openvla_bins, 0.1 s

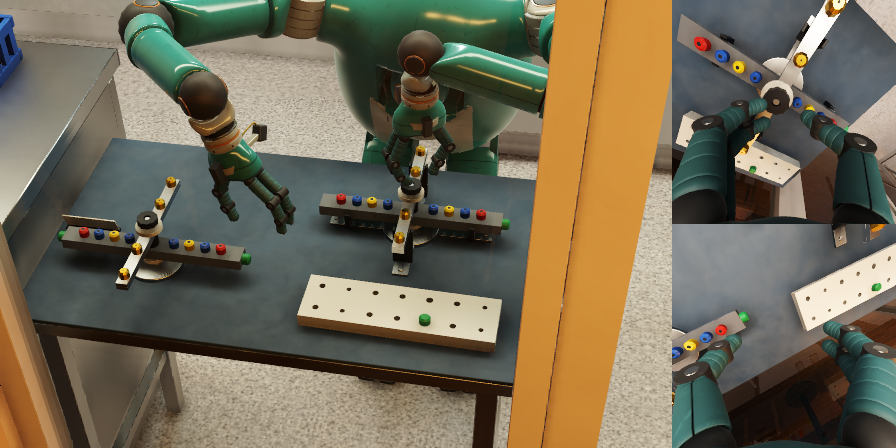R -123 -11 1746, 31 76 57, 80 12 -59, 91, tips 0 -57 146, 12 51 147, -12 51 147. L 140 -90 1855, 3 75 66, 95 -22 20, 35, tips 0 27 145, 12 -26 147, -12 -23 146. Base. Camera 1303, -4 -75 -66

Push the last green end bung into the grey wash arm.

145 132 123 131 145 127 153 128 130 128 128 124 128 128 125 128 144 127 122 127 114 115 81 128 128 128 128 128 128 128 128 128 128 128 128
